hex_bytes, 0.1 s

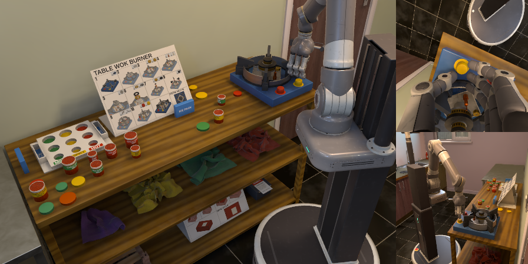R 455 885 1633, 0 100 0, -58 0 -81, 21, tips 0 -23 176, 30 21 178, 0 21 178, -30 21 178. Base. Camera 1010, -2 60 80, 100 4 0

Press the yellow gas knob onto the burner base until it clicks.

809815723800800800941800793801800862800800866800800862800800800800
